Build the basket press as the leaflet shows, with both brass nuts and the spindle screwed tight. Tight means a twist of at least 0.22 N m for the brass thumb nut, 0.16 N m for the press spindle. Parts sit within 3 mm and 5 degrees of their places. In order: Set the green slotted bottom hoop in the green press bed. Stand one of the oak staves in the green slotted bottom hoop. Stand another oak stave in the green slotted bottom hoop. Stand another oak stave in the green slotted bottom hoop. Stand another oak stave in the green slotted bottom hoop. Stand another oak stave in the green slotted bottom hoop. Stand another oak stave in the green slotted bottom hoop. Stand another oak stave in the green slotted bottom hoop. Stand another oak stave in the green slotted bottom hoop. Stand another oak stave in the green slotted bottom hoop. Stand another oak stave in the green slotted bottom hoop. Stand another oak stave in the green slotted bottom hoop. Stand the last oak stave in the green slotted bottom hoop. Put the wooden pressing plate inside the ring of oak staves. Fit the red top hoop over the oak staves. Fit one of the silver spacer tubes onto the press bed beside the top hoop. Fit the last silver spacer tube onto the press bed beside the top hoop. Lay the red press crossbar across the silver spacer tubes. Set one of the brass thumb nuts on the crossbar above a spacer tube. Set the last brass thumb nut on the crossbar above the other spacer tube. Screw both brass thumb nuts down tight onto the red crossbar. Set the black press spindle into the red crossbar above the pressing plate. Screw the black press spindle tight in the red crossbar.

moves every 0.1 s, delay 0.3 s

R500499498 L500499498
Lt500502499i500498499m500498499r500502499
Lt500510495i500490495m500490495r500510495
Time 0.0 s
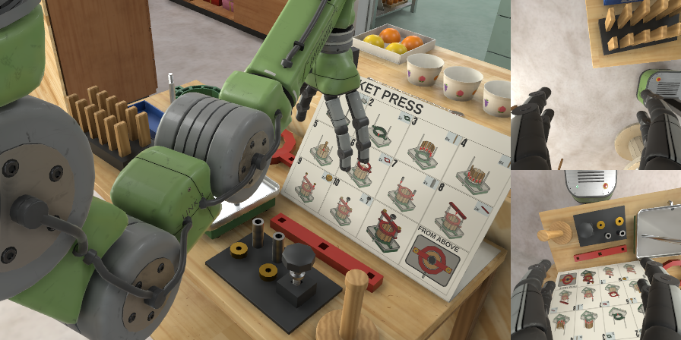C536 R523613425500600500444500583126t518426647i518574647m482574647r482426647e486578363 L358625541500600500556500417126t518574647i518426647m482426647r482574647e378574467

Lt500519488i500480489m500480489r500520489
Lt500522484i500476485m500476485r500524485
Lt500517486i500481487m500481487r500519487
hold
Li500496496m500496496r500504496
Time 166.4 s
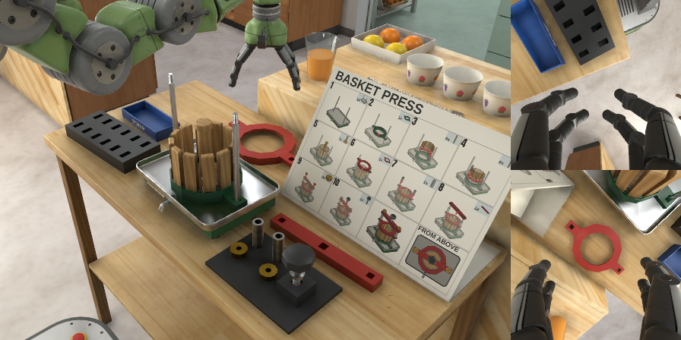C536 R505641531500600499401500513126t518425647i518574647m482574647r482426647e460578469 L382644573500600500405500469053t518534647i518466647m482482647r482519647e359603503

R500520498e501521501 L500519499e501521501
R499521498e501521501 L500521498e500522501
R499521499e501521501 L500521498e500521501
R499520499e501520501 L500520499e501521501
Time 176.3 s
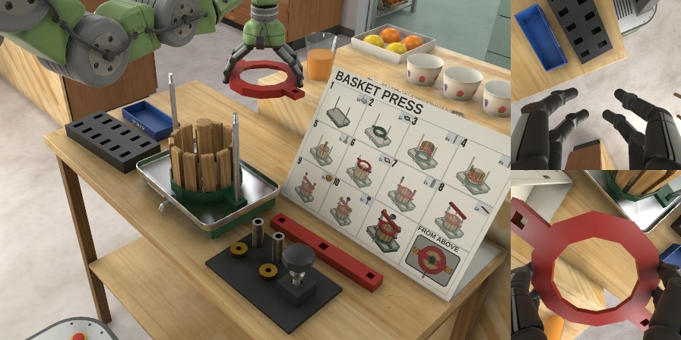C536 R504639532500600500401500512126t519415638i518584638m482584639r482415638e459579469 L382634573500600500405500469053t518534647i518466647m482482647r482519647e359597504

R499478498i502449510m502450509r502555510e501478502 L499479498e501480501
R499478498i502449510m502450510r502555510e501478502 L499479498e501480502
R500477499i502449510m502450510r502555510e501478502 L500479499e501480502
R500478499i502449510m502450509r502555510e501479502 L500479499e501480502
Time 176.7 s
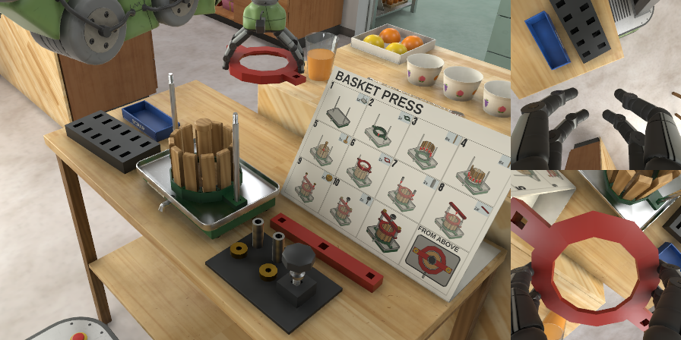C536 R504630532500600500401500512126t519415638i518584638m482584639r482415638e459570468 L382625573500600500405500469053t518534647i518466647m482482647r482519647e359588503

R499482498i502449510m502450509r502555510e501481501 L500483498e501483501
R499486498i502449510m502450509r502555510e500482500 L500488498e500487500
R499492498i502449510m502450510r502555510e501489501 L499493498e500492501
Ri502449510m502450510r502555511 Le501497501
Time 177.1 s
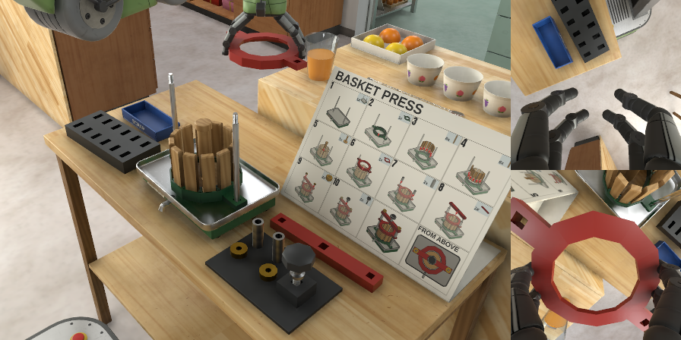C536 R504622532500600500401500512126t519415638i518584638m482584639r482415638e459561469 L382616573500600500405500469053t518534647i518466647m482482647r482519647e359580504

Ri502449510m502450510r502555511
Ri502449510m502450509r502555510
Ri502449510m502450509r502555510
Ri502448510m502450510r502555511
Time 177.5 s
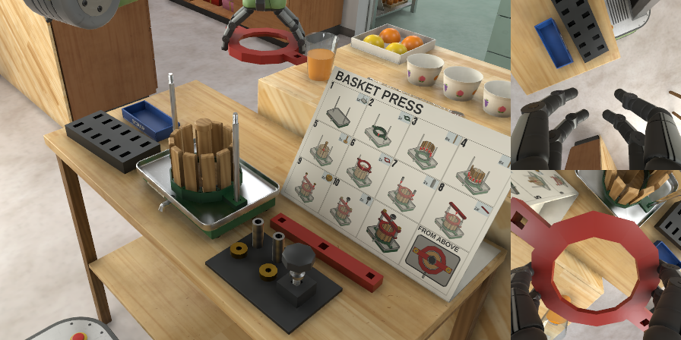C536 R504620532500600500401500512126t519415638i518584638m482584639r482415638e459557468 L382614573500600500405500469053t518534647i518466647m482482647r482519647e359576503

R496497493t497530509i502448510m502450510r502555511
R491496485i502448510m502450510r502555511
R484496474i502448510m502450510r502555511
R477495463i502448510m502450510r502555511
R472495456i502448510m502450510r502555511
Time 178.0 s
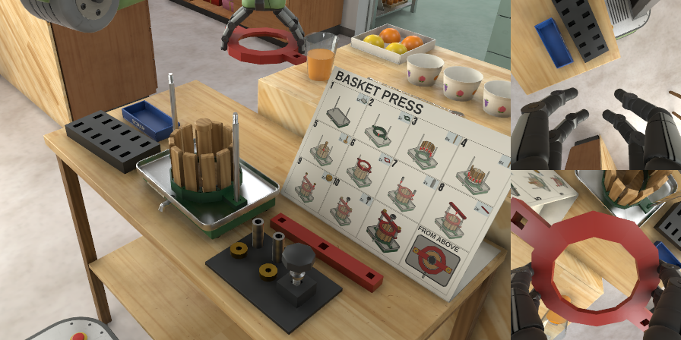C536 R503619530500600500401500512126t519415638i518584638m482584639r482414638e459558468 L382614573500600500405500469053t518534647i518466647m482482647r482519647e359576503

R471494455499499500500i502448510m502450510r502555511
R472494455i502448510m502450510r502555511
R472495456i502448510m502450510r502555511
R472496456i502448510m502450510r502555511
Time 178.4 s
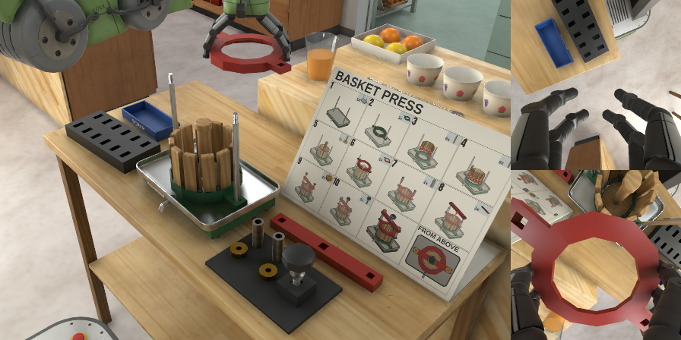C536 R493618515501600501401501511126t518415638i518584638m482584639r482415638e449567454 L382614573500600500405500469053t518534647i518466647m482482647r482519647e359576503

R472496456499499501500i502448510m502450510r502555511
R473497458i502448510m502450510r502555511 L500499499
R476499463i502448510m502450510r502555511
R482504472t498529509i502448510m502450510r502555511
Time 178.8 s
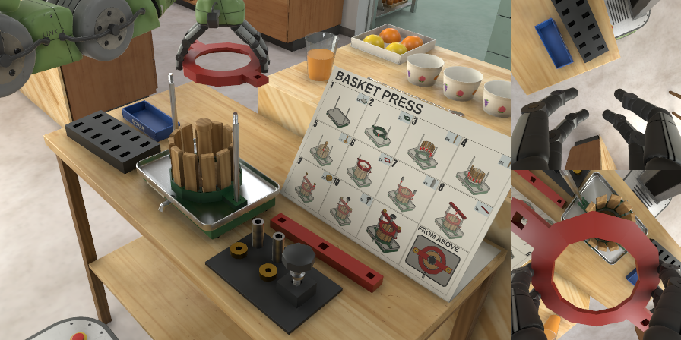C536 R481616497501600502401501511126t518415638i518584638m482584639r482415638e437572438 L382614573500600500405500469053t518534647i518466647m482482647r482519647e359576503

R490511484i502448510m502450510r502555511
R496511494i502448510m502450510r502555511
R499506498i502448510m502450510r502555511
R499500499499500501500i502448510m502450510r502555511
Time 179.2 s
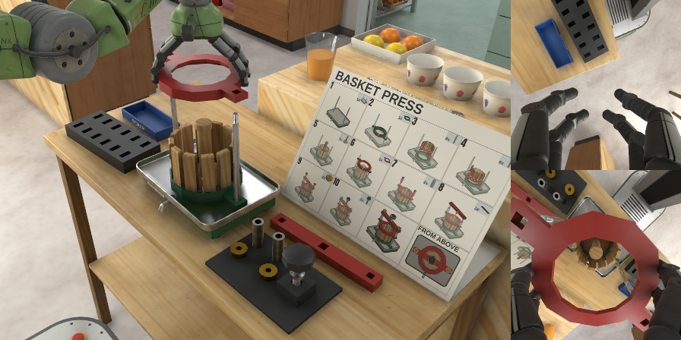C536 R472617484501600502400501510126t518415638i518584638m482584639r482414638e427574424 L382614573500600500405500469053t518534647i518466647m482482647r482519647e359576504

Ri502448510m502450510r502555511
Ri502448510m502450510r502555511
Ri502448510m502450510r502555511
Ri502448510m502450510r502555511
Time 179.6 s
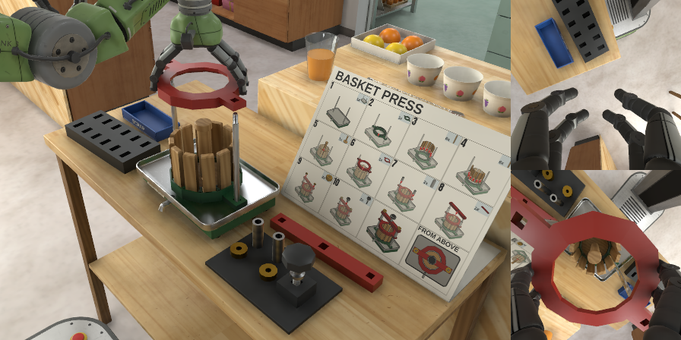C536 R472620483500600500400500510126t518415638i518584638m482584639r482414638e427575423 L382614573500600500405500469053t518534647i518466647m482482647r482519647e359576504

Ri502448510m502450510r502555511
Ri502448510m502450510r502555511
R500501499i502448510m502450510r502555511
R501506499501500499500i502448510m502450510r502555511
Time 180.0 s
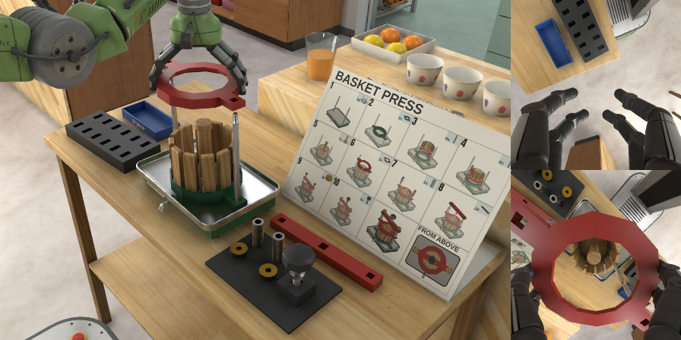C536 R471619483500600500400500510126t518415638i518584638m482584639r482414638e427575423 L382614573500600500405500469053t518534647i518466647m482482647r482519647e359576503

R501510499i502448510m502450510r502555511e499513499 Le500499500
R500512499i502448510m502450510r502555511
R499512499i502448510m502450510r502555511
R500513499i502448510m502450510r502555511
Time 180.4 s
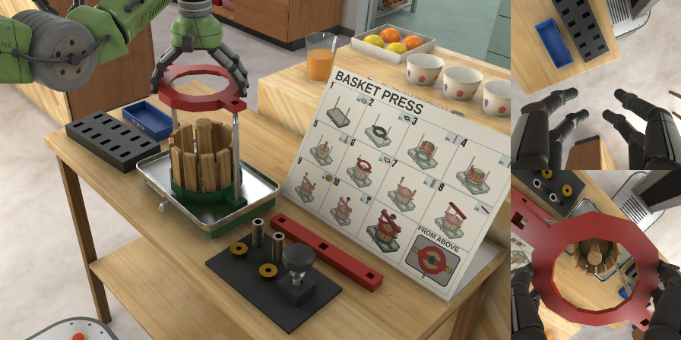C536 R472622483500600501400500510126t518415638i518584638m482584639r482414638e427576423 L382614573500600500405500469053t518534647i518466647m482482647r482519647e359576503

R500519499i502448510m502450510r502555511
R499528499i502447510m502450510r502555511
R499534499i502447510m502450510r502555511
R500536499i502447510m502450510r502555511
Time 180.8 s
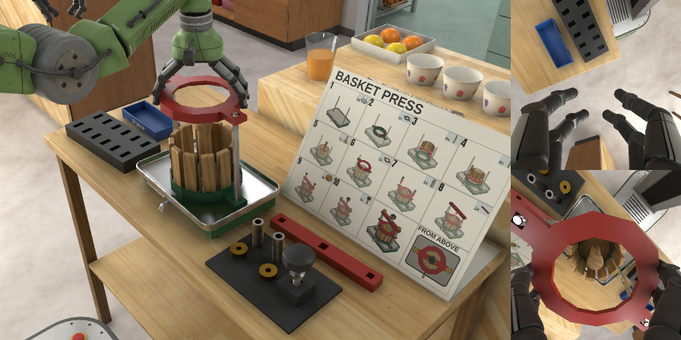C536 R472628483500600501400500510126t518415638i518584638m482584639r482414638e426581422 L382614573500600500405500469053t518534647i518466647m482482647r482519647e359576503

R500530499i502447510m502450510r502555511
R500522499501500499500i502447510m502450510r502555511
R500515499i502447510m502450510r502554511
R499513499i502447510m502450510r502554511
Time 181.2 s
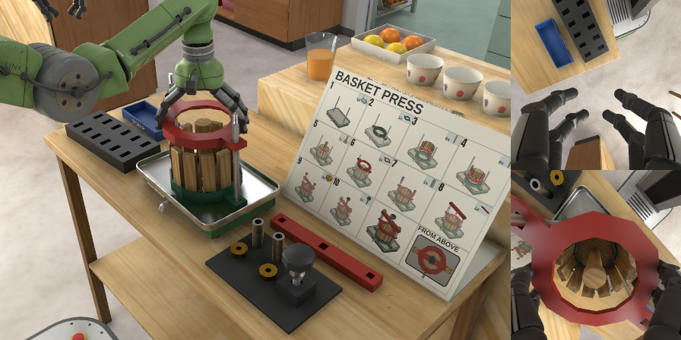C536 R472643483500600500400500510126t519415638i518584638m482584639r482415638e426588422 L382614573500600500405500469053t518534647i518466647m482482647r482519647e359576503

R500509499i502447510m502450510r502554511
R500504499i502447510m502450510r502554511
Ri502447510m502450510r502554511
Ri502447510m502450510r502554511
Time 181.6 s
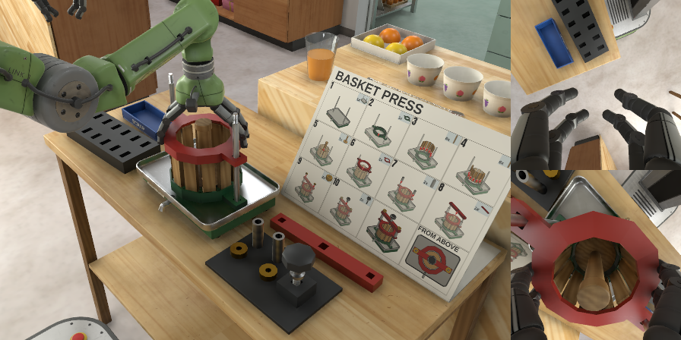C536 R472651483501600501400501510126t518415638i518584638m482584639r482414638e425591421 L382614573500600500405500469053t518534647i518466647m482482647r482519647e359576503

Ri502447510m502450510r502554511
R500500499t499514506i501474509m501475509r501527510
Rt500501500i500500501m500500501r500500501
Rt500499500i500501500m500501500r500499500
Rt500499499i500501500m500500499r500500499
Rt500499499i500500499m500500499r500500499
Rt500498498i500501500m500501500r500499499
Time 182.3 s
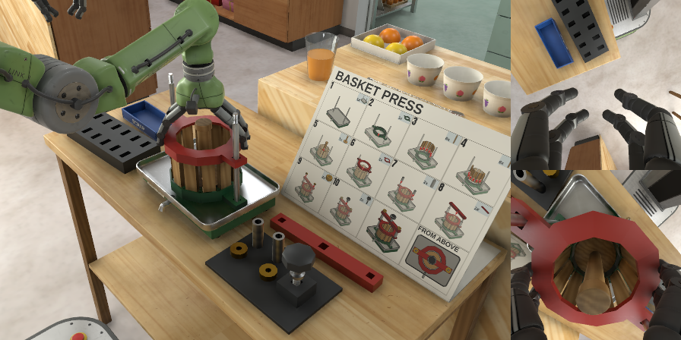C536 R472651483501600501400500510126t519413637i518588637m482587637r482411637e425592421 L382614573500600500405500469053t518534647i518466647m482482647r482519647e359576503

Rt500491493i500508496m500509496r500492496
Rt500492495i500511495m500511495r500490495
R499500499t500496498i500508496m500507496r500494497
Ri500501499m500501499r500501500
Ri500496501m500497501r500503501
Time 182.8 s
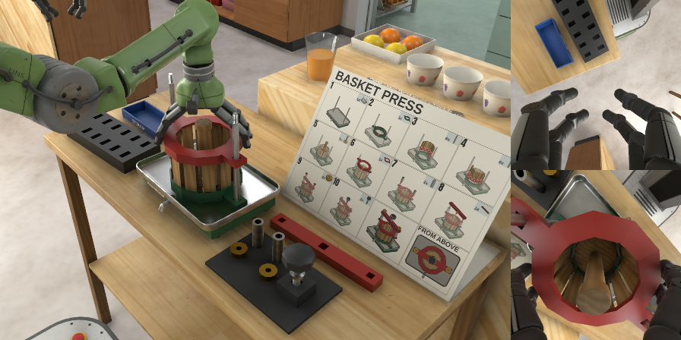C536 R472651483501600501400501510126t519407632i518594634m482593634r482406634e425592421 L382614573500600500405500469053t518534647i518466647m482482647r482519647e359576503

Ri500496501
hold
hold
Ri500502499
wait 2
R500489499e501491501
R500478499e501488501
R500475499
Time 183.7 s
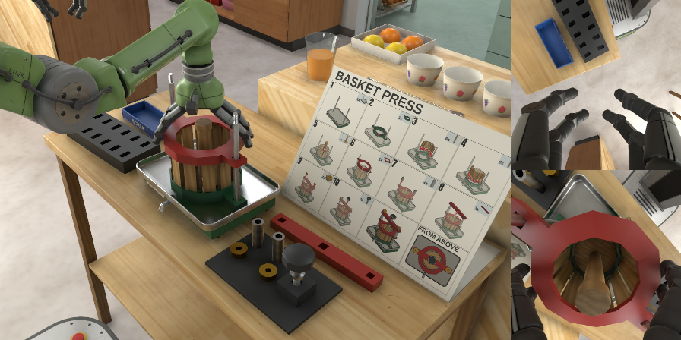C536 R472651483501600501400501510126t519405632i518595633m482594633r482406634e425592421 L382614573500600500405500469053t518534647i518466647m482482647r482519647e359576503

R499479499
R500487499
hold
hold
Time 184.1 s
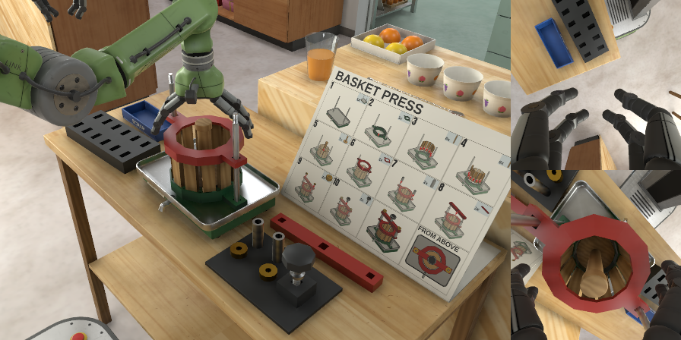C536 R472644483501600501400501510126t519405632i518595633m482594633r482406634e425588421 L382614573500600500405500469053t518534647i518466647m482482647r482519647e359575503

hold
R500490499t500503502i500497502m500497502r500503502
R501479498500499500500t500508507i500491506m500491506r500509506
R509470494500498500500t500512509i500488509m500488509r500512509
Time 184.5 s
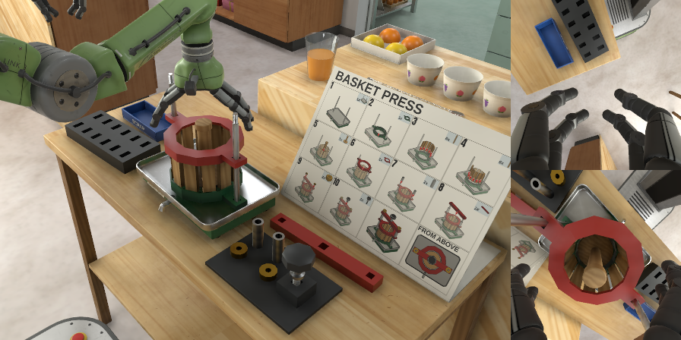C536 R472641483501600501400501510126t519405632i518595633m482594633r482406634e426587421 L382614573500600500405500469053t518534647i518466647m482482647r482519647e359575503

R519466490500496500500t500511508i500490507m500489508r500512508
R528467485499495500500t500512508i500488508m500487508r500512508
R534470482499494500500t500510506i500486506m500486506r500513505
R535472482499493501500t500509503i500486504m500486503r500513503e518487508
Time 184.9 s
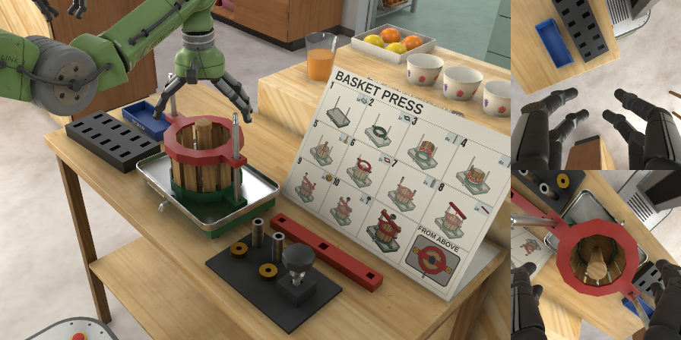C536 R474634482501600501400501508126t519413638i518588638m482587638r482413639e426584421 L382614573500600500405500469053t518534647i518466647m482482647r482519647e359575503

R533474484499493500500t500508501i500487502m500489501r500511501e519490508
R526480487499495500500t500506500i500489500m500489500r500511500e515491506
R517486490500497500500t500504500i500488500m500488500r500512500e511493504
R507493494500498500500t500505500i500489500m500488500r500512500
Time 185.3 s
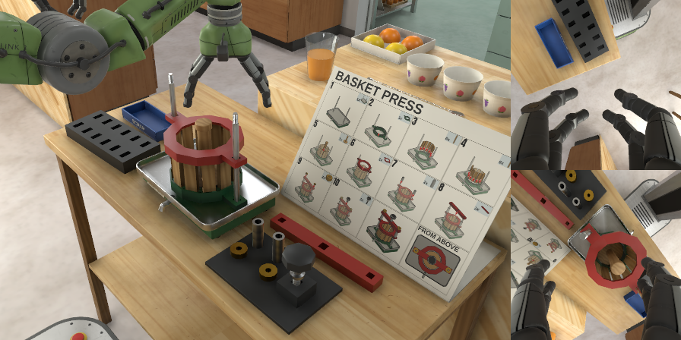C536 R487620475500600501400500499126t519426646i518572646m482571647r482429646e432577424 L382614573500600500405500469053t518534647i518466647m482482647r482519647e359575503

R502497498t500509500i500488500m500488500r500512500
Rt500511500i500488500m500488500r500512500
Rt500510500i500488500m500488500r500512500
R499500499t500509500i500488500m500488500r500512500
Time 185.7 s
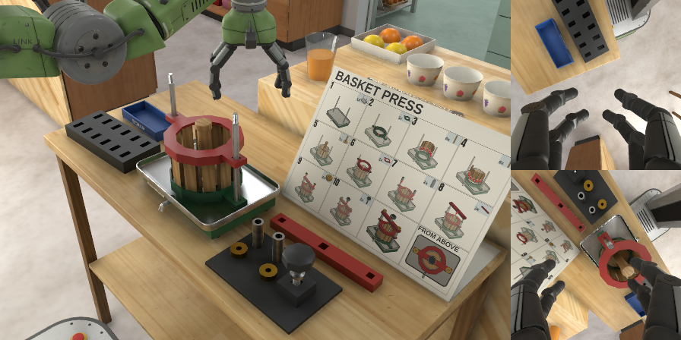C536 R495614471500600501400500493107t519434647i518557647m482556647r482444647e437574426 L382614573500600500405500469053t518534647i518466647m482482647r482519647e359575503

Rt500509500i500488500m500488500r500512500
Rt500510500i500488500m500488500r500512500 B499498500
Rt500510500i500488500m500488500r500512500 B495489500
Rt500510500i500495500m500495500r500505500 B489476500
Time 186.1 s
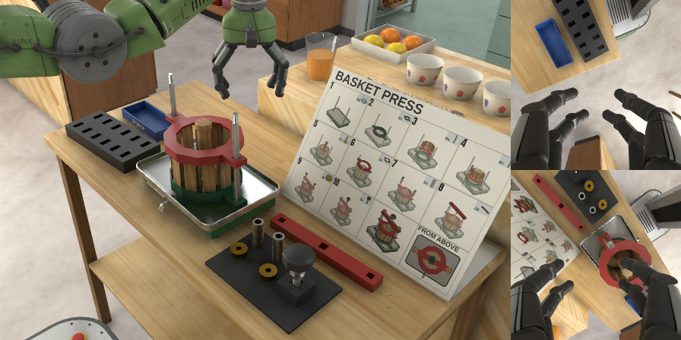C536 R495614471500600501400500493079t519447647i518542647m482541647r482458647e437574426 L382614573500600500405500469053t518534647i518466647m482482647r482519647e359575503

Rt500511500i500495500m500495500r500505500 B483463500
Rt500512500 B478453499
Rt500503499i500496499m500496499r500504499 B475447499
Rt500512497i500480494m500481494r500519494 B475445499
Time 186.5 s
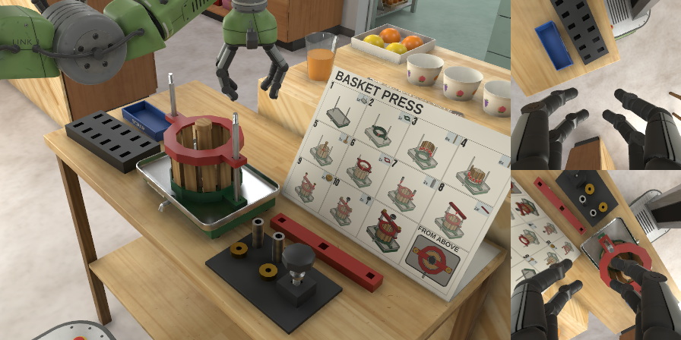C536 R496614468500600500400500493054t519460647i518529647m482529647r482471647e438574421 L383615570500600499405500469053t518534647i518466647m482482647r482519647e360575498

Rt500504500i500499500m500501500r500500501 B476448499
Rt500508499i500492498m500492498r500508498 B479454499
Rt500499501i500509502m500509502r500491502 B483464500
Ri500507502m500506502 B489476500
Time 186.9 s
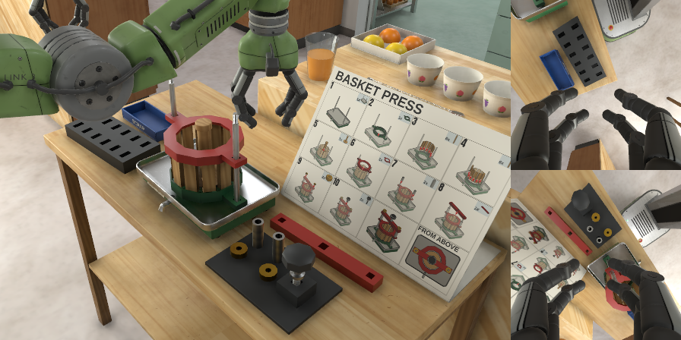C536 R504614442500600501400500494035t519471646i518522645m482521645r482479645e445574397 L391613544500600500405500470053t518534647i518466647m482482647r482519647e367575475

hold
Ri500503501
hold
Rm500501500
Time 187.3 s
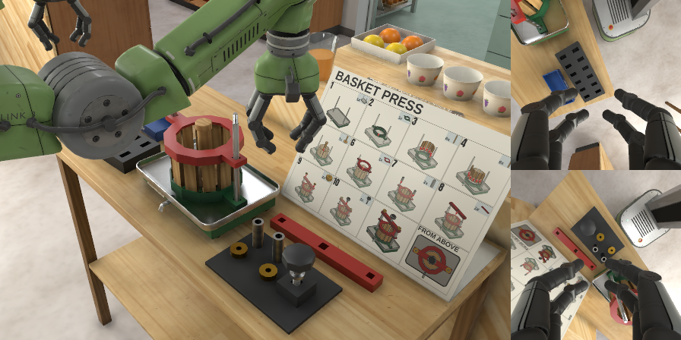C536 R509614425500600501400500494032t519475646i518523646m482523646r482477646e450574381 L396613527500600500405500470053t518534647i518466647m482482647r482519647e372575458

hold
hold
hold
hold
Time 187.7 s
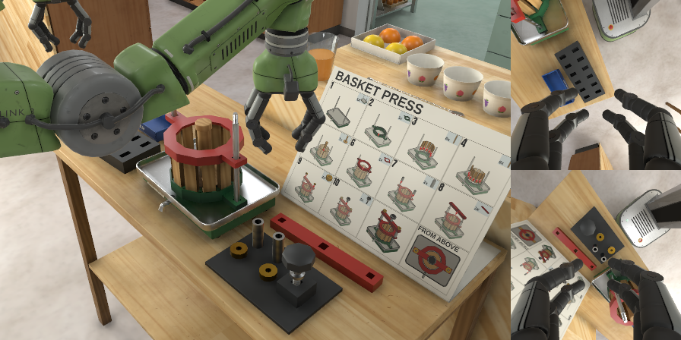C536 R508614427500600500400500494036t519474646i518526647m482525647r482474646e450574380 L395615529500600499405500470053t518534647i518466647m482482647r482519647e372575458

hold
hold
R499511501
R499524499
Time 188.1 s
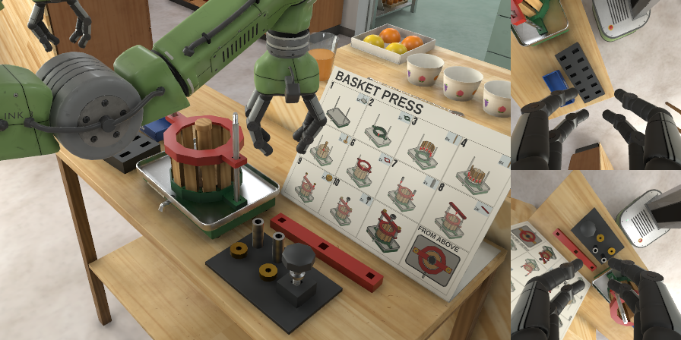C536 R509614425500600501400500494036t519474646i518526647m482526647r482474646e450574380 L396614527500600500405500470053t518534647i518466647m482482647r482519647e372575458

R500535498
R500541498
R500543499
R500544499
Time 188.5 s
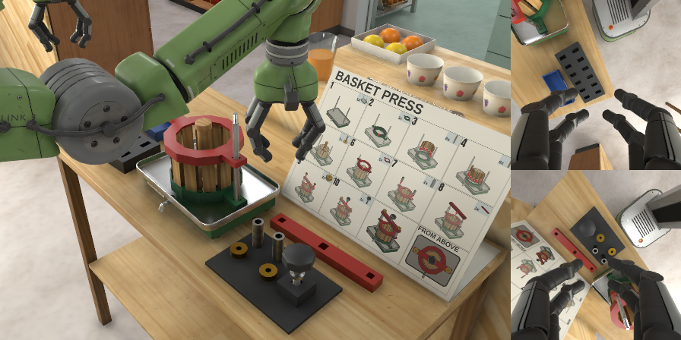C536 R508619426500600500400500494036t519474646i518526647m482526647r482474646e450577380 L395614528500600500405500470053t518534647i518466647m482482647r482519647e372575458

R500544499
R499545499
R500544500
R500542500
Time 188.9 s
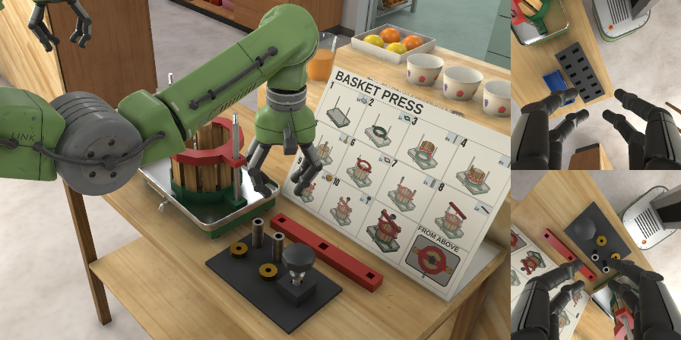C536 R509638425499600500400499494036t519474646i518526647m482526647r482474646e449587379 L396614527500600500405500470053t518534647i518466647m482482647r482519647e372575458

R500535499
R499526499
R499514499500500499500
hold
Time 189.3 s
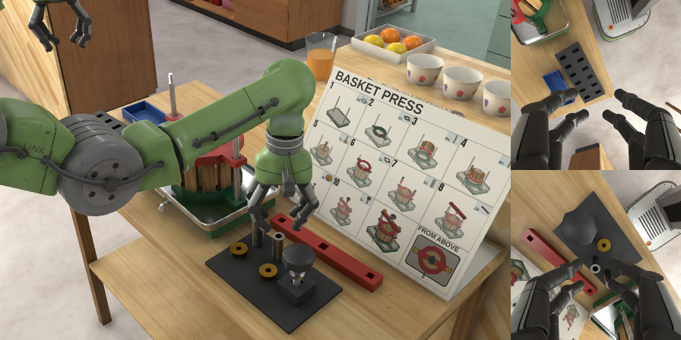C536 R509657426499600500400499494036t519474646i518526647m482526647r482474646e448594379 L395614528500600500405500470053t518534647i518466647m482482647r482519647e372575458

hold
hold
hold
R501506499
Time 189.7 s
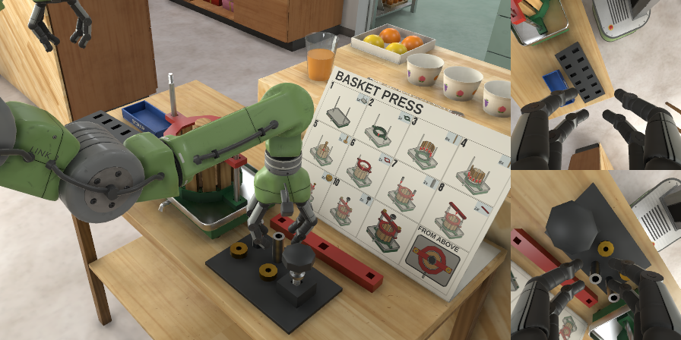C536 R509664426500600500400500494036t519474646i518526647m482526647r482474646e448596379 L396614527500600500405500470053t518534647i518466647m482482647r482519647e372575458

R501512499
R500514499501500500500
R500511500
R499507499
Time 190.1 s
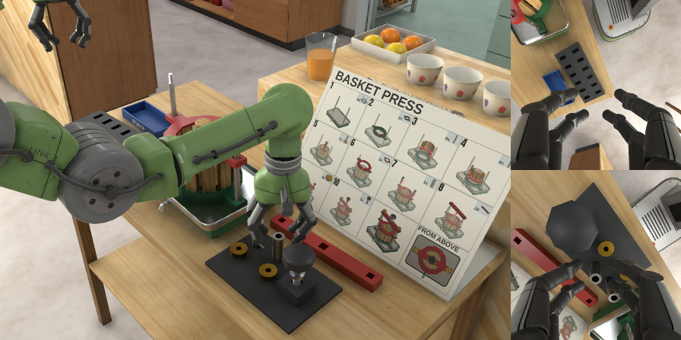C536 R509665426500600500400500494036t519474646i518526647m482526647r482474646e448596379 L395614527500600500405500470053t518534647i518466647m482482647r482519647e372575458

hold
hold
hold
Rt500491500i500509500m500491501r500508502
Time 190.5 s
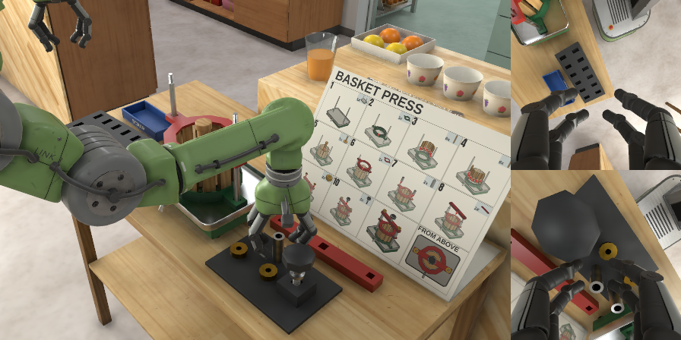C536 R509670426500600501400500494036t519474646i518526647m482526647r482474646e448597379 L396614527500600500405500470053t518534647i518466647m482482647r482519647e372575458

hold
Ri500507500m500490501r500509501
Rm500488499r500512499
Rm500488498r500511498
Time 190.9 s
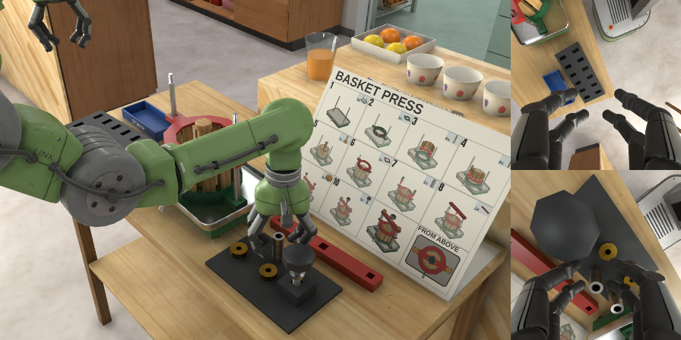C536 R509670426500600501400500494045t519469646i518530647m482522648r482477647e448597379 L395614527500600500405500470053t518534647i518466647m482482647r482519647e372575458

Rm500486497r500513498
Rm500486496r500515496
hold
hold
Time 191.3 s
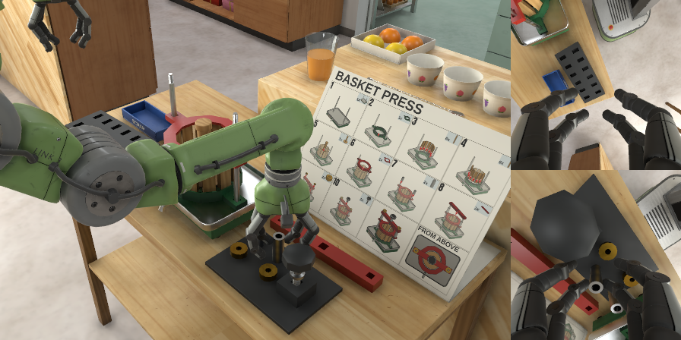C536 R509670426500600501400500494053t519465646i518534647m482516649r482483649e448597379 L395614527500600500405500470053t518534647i518466647m482482647r482519647e372575458

R500490499
R500477499
R500462499
R499452499
R499446501500499500500
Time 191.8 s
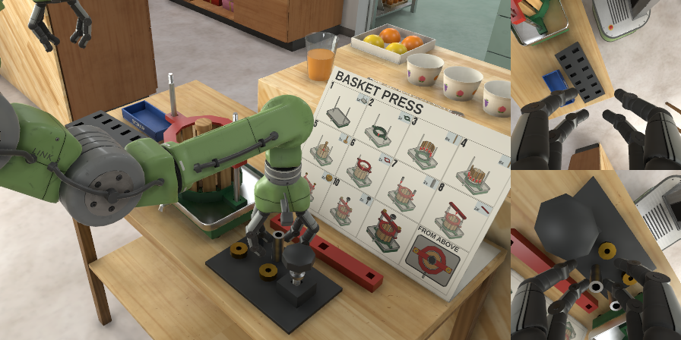C536 R509667426500600501400500494053t519465646i518534647m482516649r482484650e448597378 L396614528500600500405500470053t518534647i518466647m482482647r482519647e372575458

R498447504
R493450512499497501500
R488454521499495501500
R484457526500494500500
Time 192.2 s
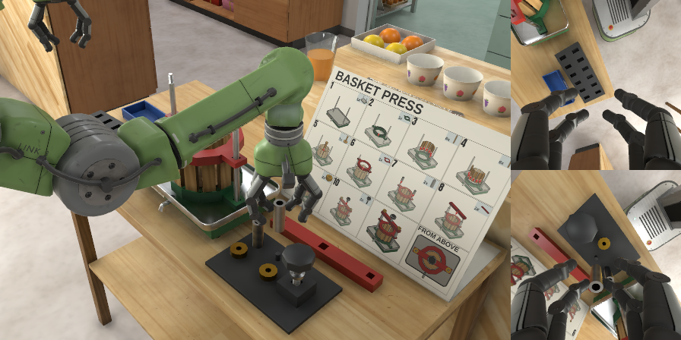C536 R509647426501600501400501493053t519465646i518534647m482516650r482484650e447593378 L395614527500600500405500470053t518534647i518466647m482482647r482519647e372575458

R482458528500493500500
R482458528500493501500
R482458528500493501500
R482459528500493501500
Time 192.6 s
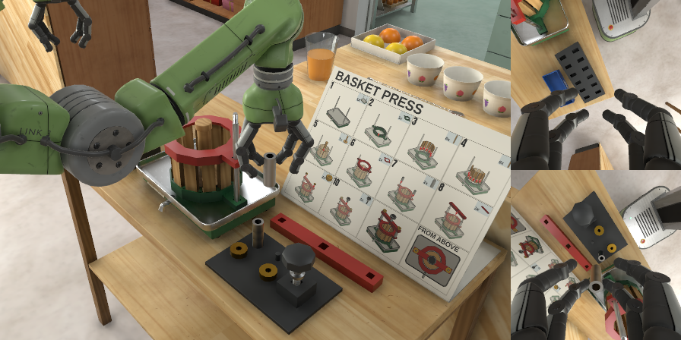C536 R504628435501600501401501486053t519465646i518534647m482516650r482484650e449585382 L396614528500600500405500470053t518534647i518466647m482482647r482519647e372575458

R483460527500493500500
R484463525501494500500
R486468522501495501500
R489484516500496501500
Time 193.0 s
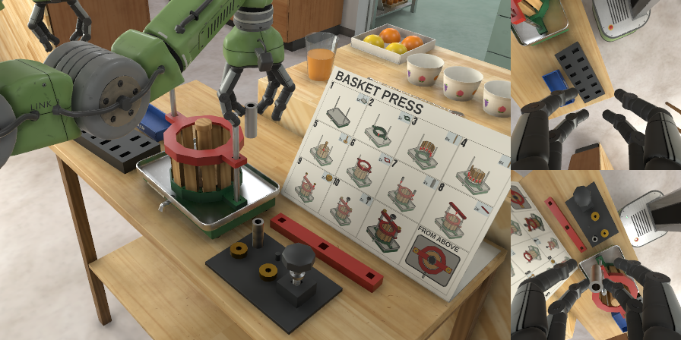C536 R496611448500600500403500476053t519465646i518534647m482516650r482484650e450574389 L395614527500600500405500470053t518534647i518466647m482482647r482519647e372575458

R492500511500497500500e500497507
R496513505e499507501
R499516501501499500500
R500512498
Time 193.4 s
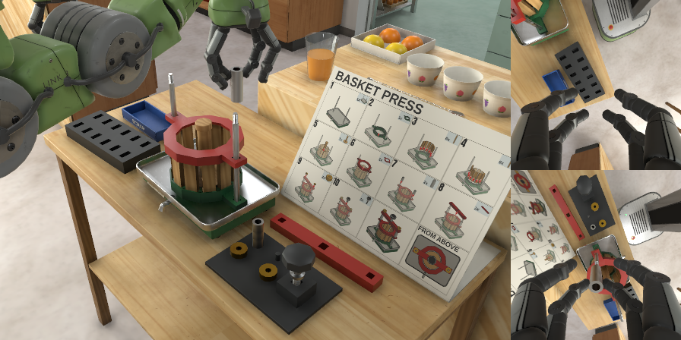C536 R491601457500600500405500469053t519465646i518534647m482516650r482484650e451565395 L395614528500600500405500470053t518534647i518466647m482482647r482519647e372575458

hold
hold
hold
hold
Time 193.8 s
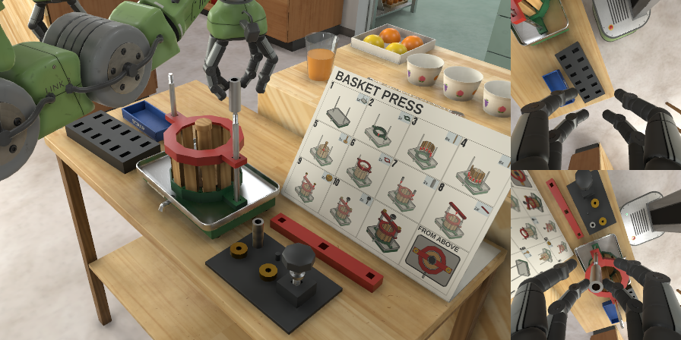C536 R491606458500600501405500467053t519465646i518534647m482516650r482484650e450568396 L396614528500600500405500470053t518534647i518466647m482482647r482519647e372575458

R499504499
R500509499500501500500
R500511499
R500511499
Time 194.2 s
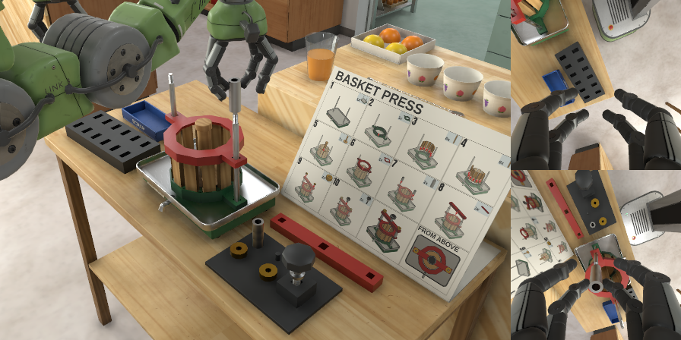C536 R490607458500600501405500467053t519465646i518534647m482516650r482484650e450568396 L395614528500600500405500470053t518534647i518466647m482482647r482519647e372575458

R499511498
R499513498e498505498
R500520499e498507497
R500526499
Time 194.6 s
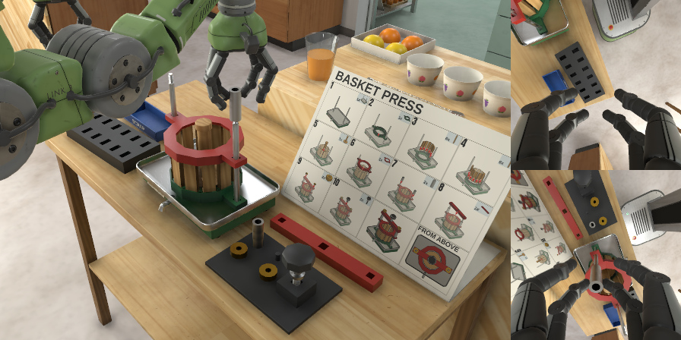C536 R491612458500600501405500468053t519465646i518534647m482516650r482484650e450571396 L396614528500600500405500470053t518534647i518466647m482482647r482519647e372575458

R500529499
R500526499
R499521499
R499515498
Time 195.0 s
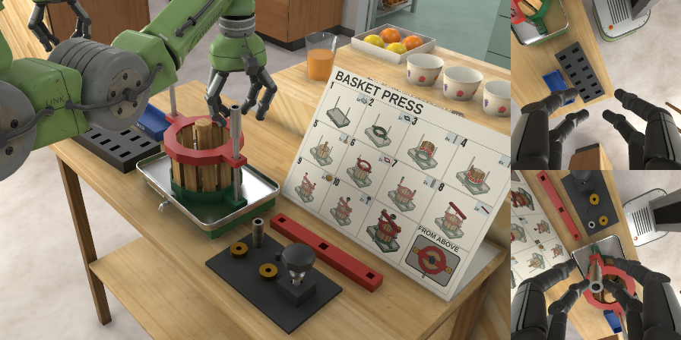C536 R490621458500600500405500468053t519465646i518534647m482516650r482484650e450575395 L395614528500600500405500470053t518534647i518466647m482482647r482519647e372575458

R499513498
R500511499
R500506499
hold
